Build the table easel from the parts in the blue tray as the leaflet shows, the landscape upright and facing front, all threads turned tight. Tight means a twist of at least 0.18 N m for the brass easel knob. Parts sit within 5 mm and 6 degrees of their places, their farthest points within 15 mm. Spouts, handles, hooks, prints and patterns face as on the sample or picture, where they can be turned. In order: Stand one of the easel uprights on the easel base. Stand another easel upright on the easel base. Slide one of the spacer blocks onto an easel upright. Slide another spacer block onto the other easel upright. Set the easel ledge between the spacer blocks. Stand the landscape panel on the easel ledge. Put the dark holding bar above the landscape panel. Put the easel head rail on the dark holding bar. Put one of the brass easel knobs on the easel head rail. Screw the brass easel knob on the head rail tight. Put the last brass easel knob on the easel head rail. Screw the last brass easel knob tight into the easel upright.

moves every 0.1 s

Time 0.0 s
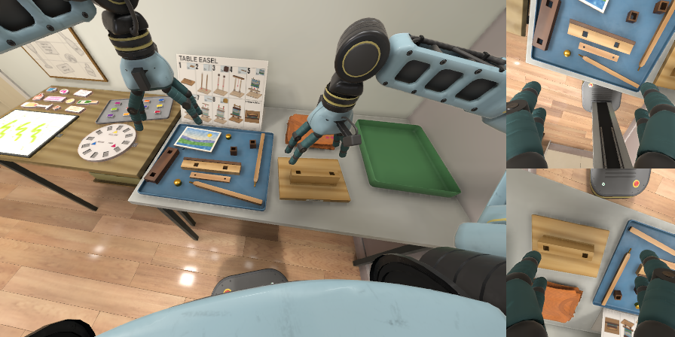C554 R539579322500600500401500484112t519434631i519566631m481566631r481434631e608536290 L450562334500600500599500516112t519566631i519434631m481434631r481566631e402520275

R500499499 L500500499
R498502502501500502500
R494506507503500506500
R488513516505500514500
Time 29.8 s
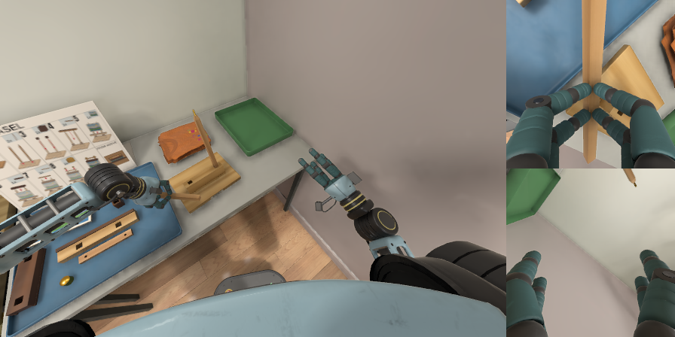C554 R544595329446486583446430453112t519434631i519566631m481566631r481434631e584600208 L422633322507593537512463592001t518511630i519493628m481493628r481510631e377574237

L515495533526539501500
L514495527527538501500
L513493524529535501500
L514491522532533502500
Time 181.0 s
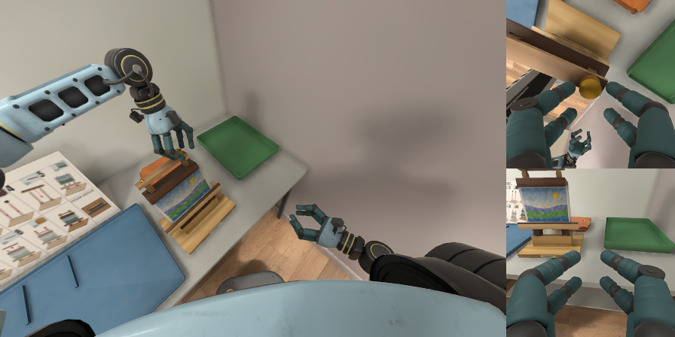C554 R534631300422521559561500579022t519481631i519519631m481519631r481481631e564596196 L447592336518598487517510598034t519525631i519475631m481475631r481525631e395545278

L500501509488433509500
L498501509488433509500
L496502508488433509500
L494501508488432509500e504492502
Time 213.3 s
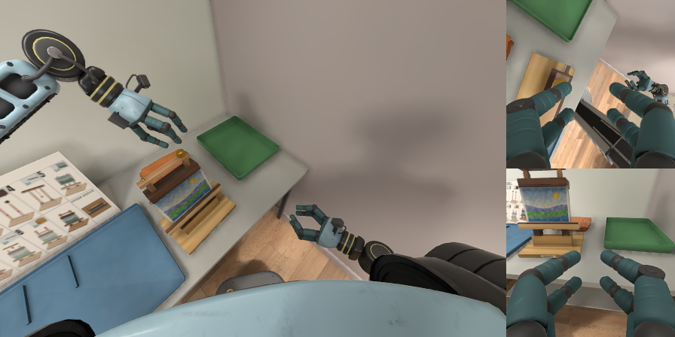C554 R535631300422521559561500579022t519481631i519519631m481519631r481481631e564596196 L445576332557582505580445477043t518529631i519470631m481471631r481529631e384551265

L434517469498485480500
L433522469497485486500
L435526467496485492500
L438529466495486497500
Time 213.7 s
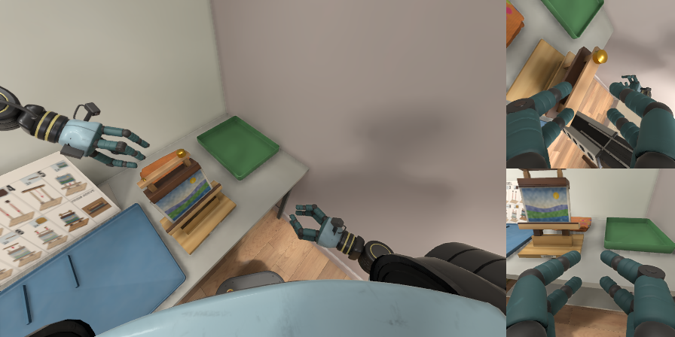C554 R535631301422521559561500579022t519481631i519519631m481519631r481481631e564597196 L422584321569571515573432493043t518529631i519470631m481471631r481529631e374555241

L444534463492487501500
L449538461490488505500
L455543459488489508500
L461546457487490509500
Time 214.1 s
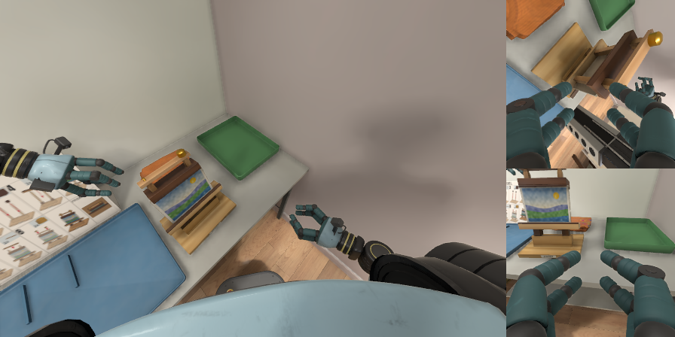C554 R535631301422521559561500579022t519481631i519519631m481519631r481481631e564597196 L403598308563576516576436512043t518529631i519470631m481471631r481529631e372551225

L465549455486489509500
L469549453485487509500
L471548450484485509500e504492472
L472545447484483509500e506491474
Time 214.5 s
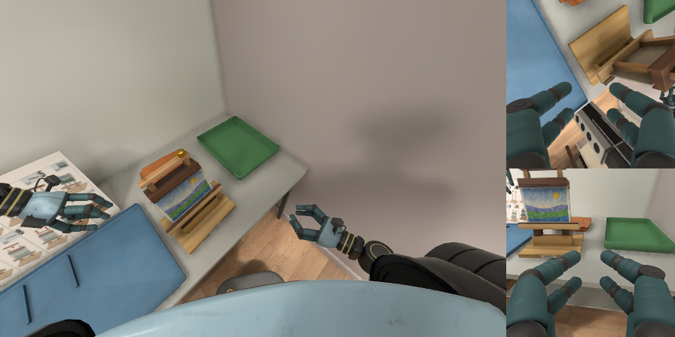C554 R535631301422521559561500579022t519481631i519519631m481519631r481481631e564596196 L391615291552585511578448535042t518529631i519470631m481471631r481529631e373547214

L474543445484481509500
L474540442484479509500
L476537439484477509500
L478534437485475508500
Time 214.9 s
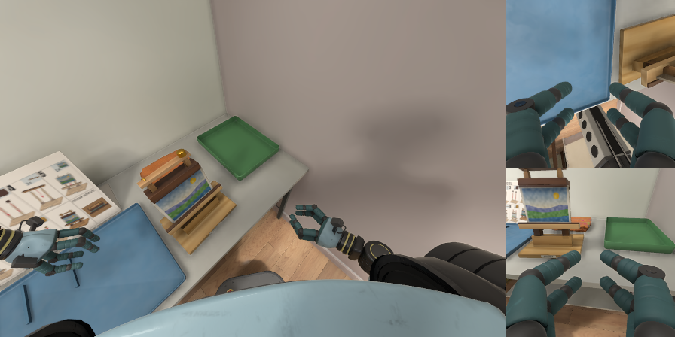C554 R535632301422521559561500579022t519481631i519519631m481519631r481481631e564597196 L382630271541591506569464563042t518529631i519470631m481471631r481529631e376542205

L480532435486474508500
L482530434486473508500
L485528432486473508500
L488527431487472508500e512484485
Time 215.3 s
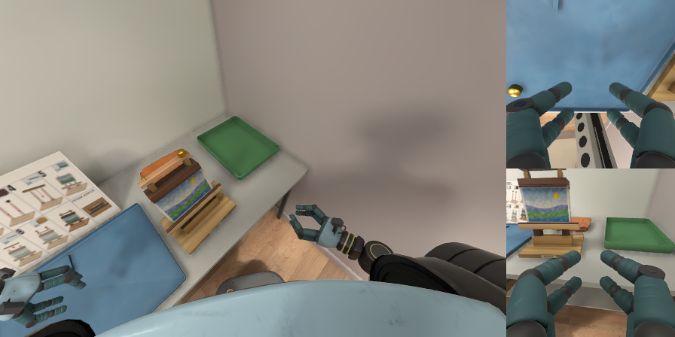C554 R535632301422521559561500579022t519481631i519519631m481519631r481481631e564597197 L375641248531595503546482587042t518529631i519470631m481471631r481529631e380535198

L492527430488471508500e512486485
L496527430489471507500
L499526432491472507500
L501525437493474506500
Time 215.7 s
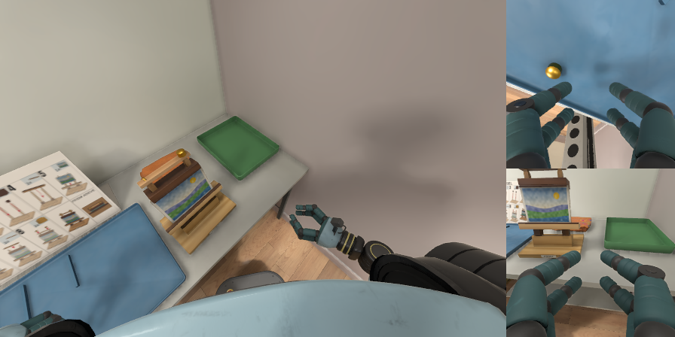C554 R535631301422521559561500579022t519481631i519519631m481519631r481481631e564597197 L373651223522597501514496599042t518529631i519470631m481471631r481529631e384531194

L503521451495479506500
L504516466497484504500
L503509482
L502503492
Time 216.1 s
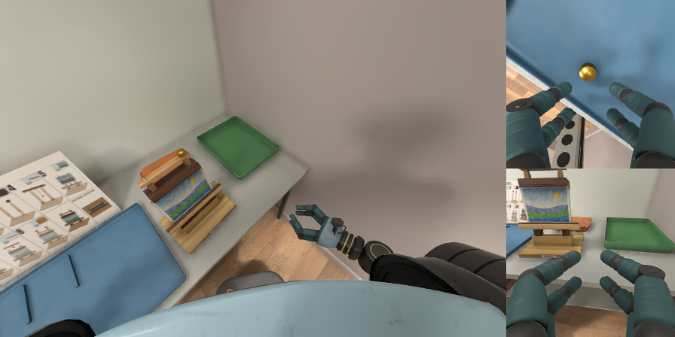C554 R535631301422521559561500579022t519481631i519519631m481519631r481481631e564597197 L373656212518598502496499600042t518529631i519470631m481471631r481529631e385531193

hold
hold
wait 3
L501500502
L501500503
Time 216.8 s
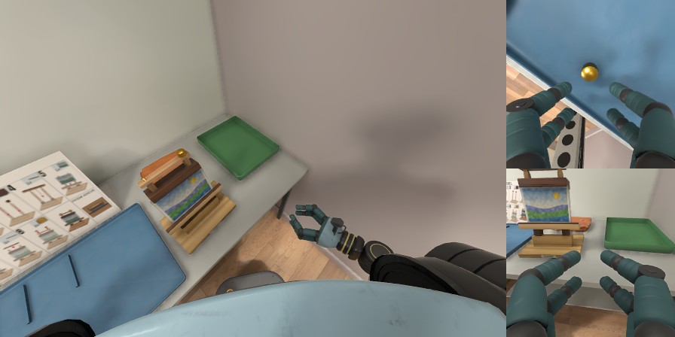C554 R535631301422521560561500579022t519481631i519519631m481519631r481481631e564597197 L373656211518598501496499600042t518529631i519470631m481471631r481529631e385531193

hold
L501499502
hold
hold
hold
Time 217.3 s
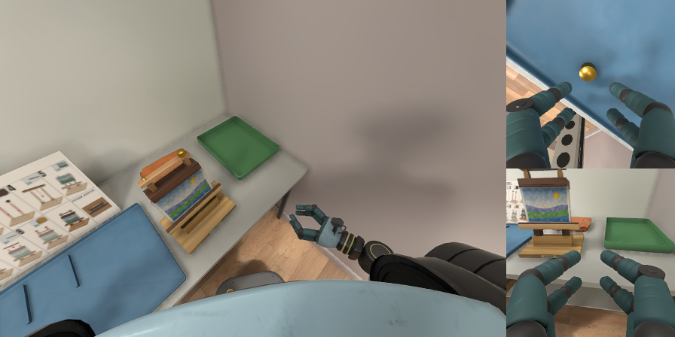C554 R535631301422521560561500579022t519481631i519519631m481519631r481481631e564597197 L373656212518598501496499600042t518529631i519470631m481471631r481529631e384531193

L502504500t500498500i500503500m500502500r500498500
L502509499500499501500t500492498i500512498m500512498r500488498
L503517499t500496499i500505499m500505499r500495499
L503522498499499501500t500501501i500499501m500499501r500501501
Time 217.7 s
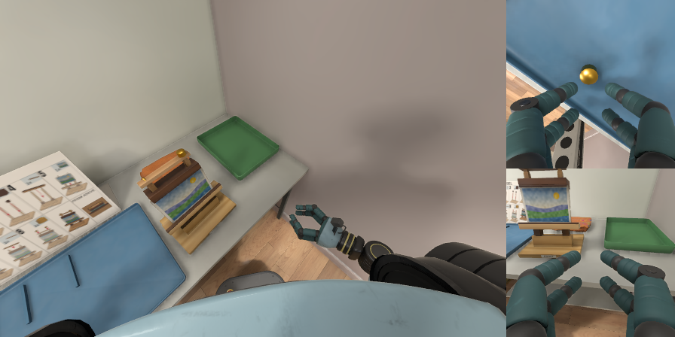C554 R535631301422521559561500579022t519481631i519519631m481519631r481481631e564597197 L374660212517598502495499600031t518524630i519477630m481477630r481523630e383533194

L503522499t500503501
L502519499499499500500m500496501r500504501
L502513499i500498500
L501508500
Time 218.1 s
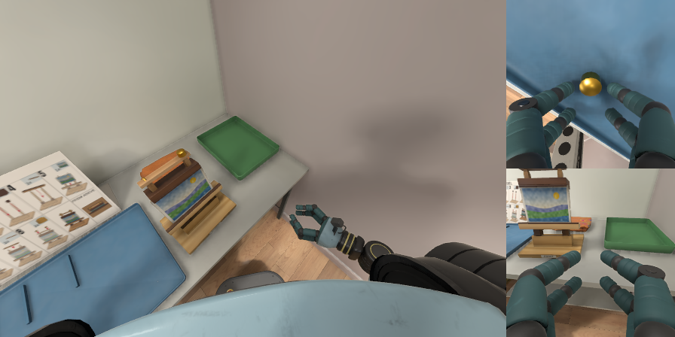C554 R535631301422521559561500579022t519481631i519519631m481519631r481481631e564597197 L375667211518598501494500600037t518527631i519473631m481473631r481527631e380539198

hold
hold
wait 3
Lt500489500i500511500m500511500r500489500
Lt500492498i500512497m500512497r500488497
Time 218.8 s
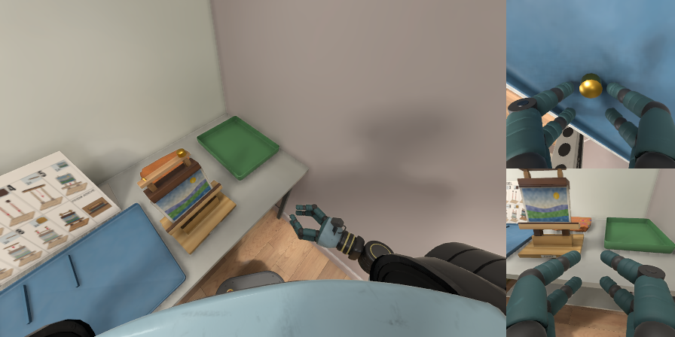C554 R535631301422521559561500579022t519481631i519519631m481519631r481481631e564597197 L374668211517598501494500600033t518524631i519475631m481475631r481525631e379539198

Lt500497500i500503500m500504500r500496500
Lt501500500i500499500m500504500r500496500
Lt500489496i500515495m500514495r500486495
Lt500477490i500533484m500531484r500469484
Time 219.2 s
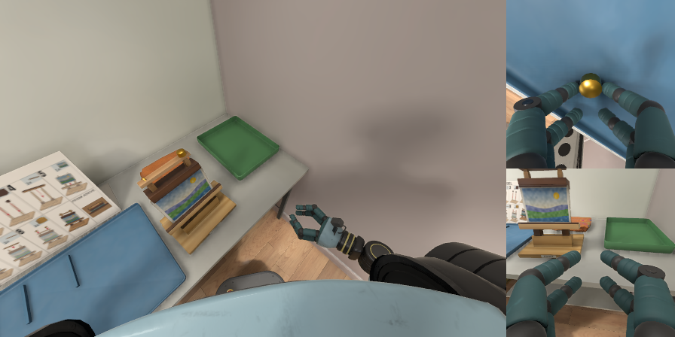C554 R535631301422521560561500579022t519481631i519519631m481519631r481481631e564597197 L375668211517598501494500600022t519519630i519480630m481485630r481515630e379539198

Lt500470484i500543472m500539473r500462473
Lt500472485m500527480r500473480
Lt500473487i500542473m500526482r500474482
Lt500477489i500538477m500522485r500477485
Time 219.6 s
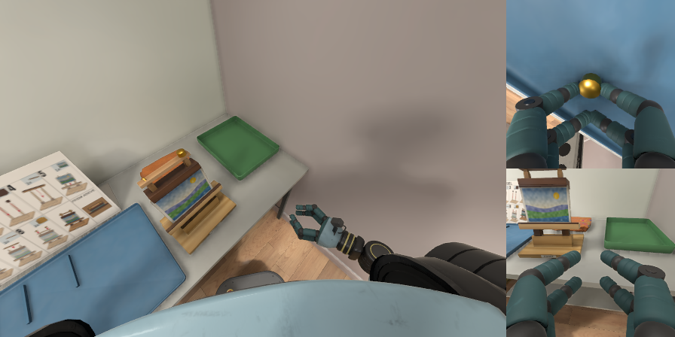C554 R535631301422521560561500579022t519481631i519519631m481519631r481481631e564597197 L374668211517598501494500600018t518516629i519481630m481495626r481505625e379539198

Lt500482493i500531484m500515491r500484491
Lt500488497i500523491m500508497r500492497
Lt500491498i500520493m500504499r500496499
Li500519493
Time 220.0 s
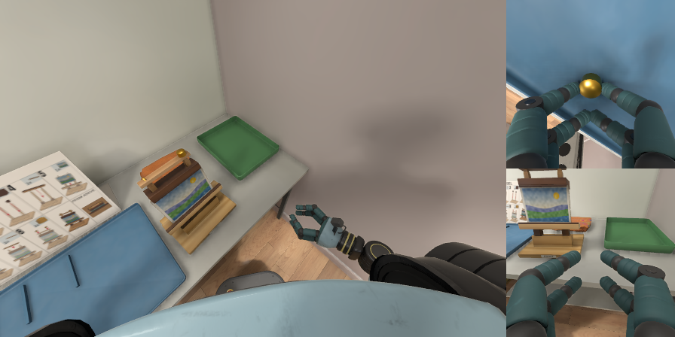C554 R535631301422521560561500579022t519481631i519519631m481519631r481481631e564597197 L374667211517598501494500600020t518518630i519481631m481494627r481506627e379539198

L501498501t500490497i500517494m500503499r500497499
L501496501t500491497i500515494m500502499r500498499
L501490503i500514495m500501500r500499500
L501483506500501499500t500492498
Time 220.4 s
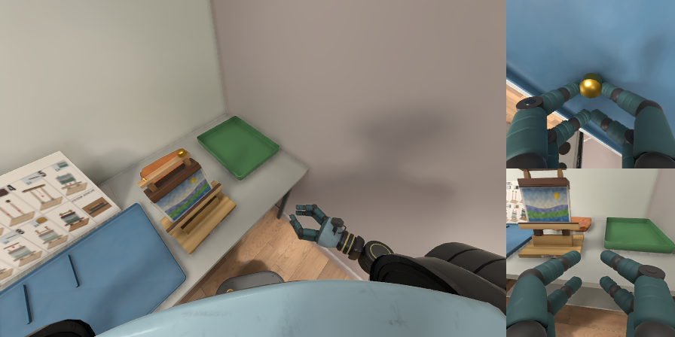C554 R535631301422521560561500579022t519481631i519519631m481519631r481481631e564597197 L375666212518598501494500600020t518518630i519481631m481493627r481507627e380538198

L502479517499502496500i500513496m500500499r500500499e505489495
L502481532497503493500t500493498
L503485549495504489500i500514495m500501499r500499499
L503489563492504487500t500491497i500516494m500503499r500497499
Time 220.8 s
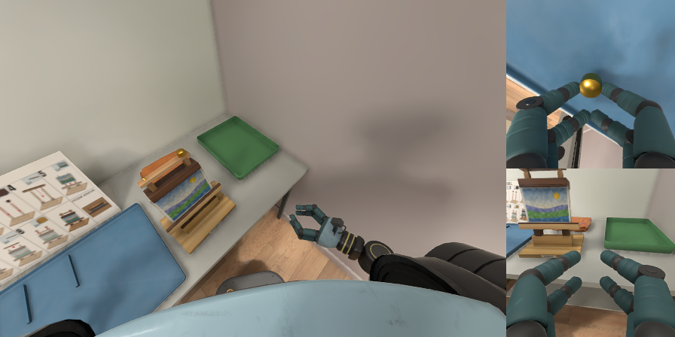C554 R534631301422521560561500579022t519481631i519519631m481519631r481481631e564597197 L375659223527596496498505600021t518518631i519481631m481493627r481507627e380536199

L505489572491504486500t500489496i500518493m500505498r500495498
L506486575489504488500
L508479574489504490500
L510473571488503493500t500493498i500514495m500501500r500499500
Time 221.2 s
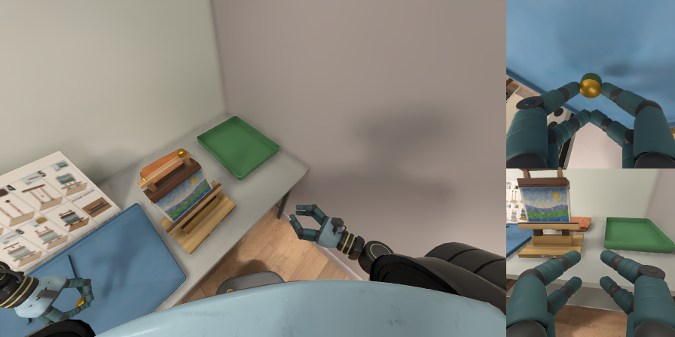C554 R535631301422521560561500579022t519481631i519519631m481519631r481481631e564596196 L378654248539590482505518598020t518518630i519481631m481494627r481506627e375545210

L512468568487502495500t500491497i500517493m500503499r500497499
L513464565487501497500t500489497i500520492m500505498r500495498
L515460563486500499500t500488495i500522490m500508496r500492496
L517458561486498501500t500486494i500524489m500509495r500491495
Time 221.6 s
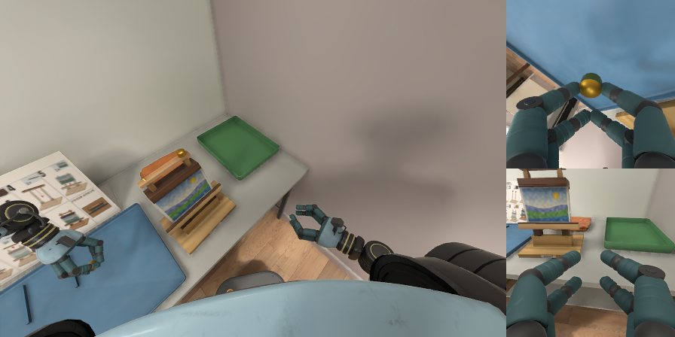C554 R535631301422521560561500579022t519481631i519519631m481519631r481481631e564597196 L382641271542584467507533594020t518517630i519481631m481494627r481506627e372554223

L520457559486495505500t500485494i500525488m500510494r500490494
L524458557486492509500m500510495r500490495e505513548
L528463555487485513500t500484494i500527487m500512494r500488494e507507546
L531472552489477518500
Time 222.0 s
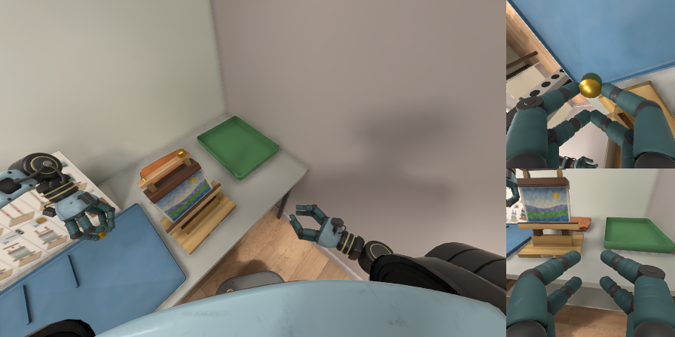C554 R535632301422521560561500579022t519481631i519519631m481519631r481481631e564597196 L390627291538583458490548587019t518517630i519481631m481494626r481506626e374560239

L530479545492468521500
L526483537496461522500
L523476530499457521500
L519463524501456520500
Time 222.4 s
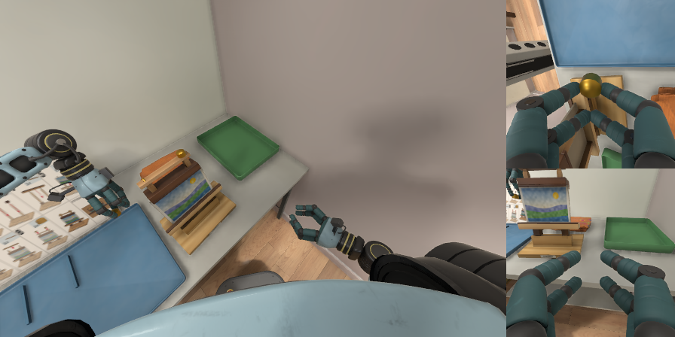C554 R535632300422521559561500579022t519481631i519519631m481519631r481481631e564596196 L399620304531590470441543568019t518517630i519481631m481494626r481506626e375560246

L519449520502458518500t500485494i499526487m500511494r500489494
L521438518502461516500
L526434516502461514500
L531436514501460513500
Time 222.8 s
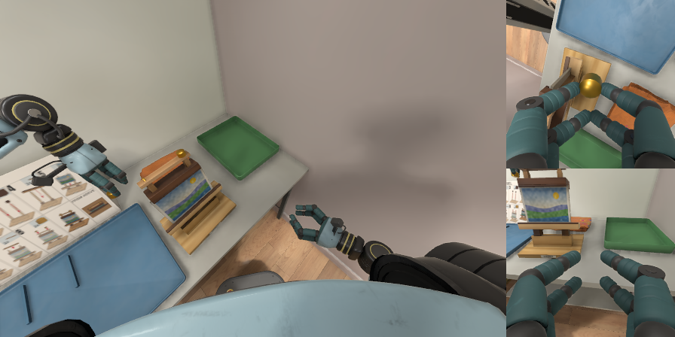C554 R535632301422521559561500579022t519481631i519519631m481519631r481481631e564597196 L406599312523596486409526532019t518517630i519482631m481494626r481506626e374554245

L536446513501457512500
L539460514502455511500
L536478514503458509500e506491519
L529496513503466506500e504496514
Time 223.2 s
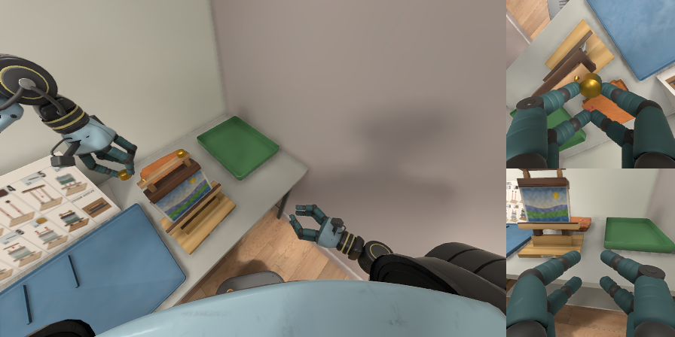C554 R535632301422521560561500579022t519481631i519519631m481519631r481481631e564597196 L418586317514599499402513483019t518517630i519482631m481494626r481506626e376551251

L519507508502477503500e503499508
L511511503501488501500
L505509500501495500500
Lt500490497i499519492m500504498r500496498
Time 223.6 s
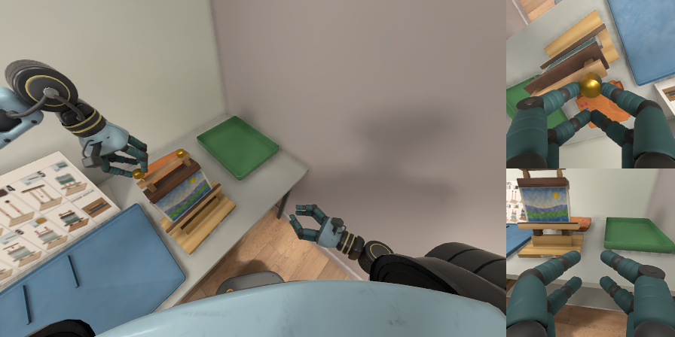C554 R535631301422521559561500579022t519481631i519519631m481519631r481481631e564596196 L422590319512599502406512468019t518517630i519482631m481494626r481506626e377550254

Lt500495499i499513495m500498501r500502501
Li499513495
Li499513495
Lt500493498i499512496
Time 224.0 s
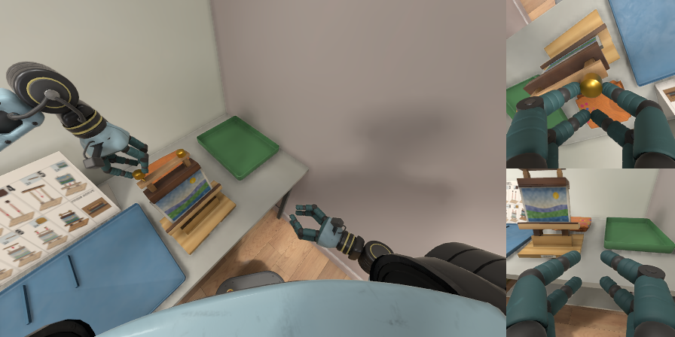C554 R535631301422521559561500579022t519481631i519519631m481519631r481481631e564596196 L422590319512599502406512468021t518519631i519482631m481492627r481508627e377551253

hold
hold
L500499497
hold
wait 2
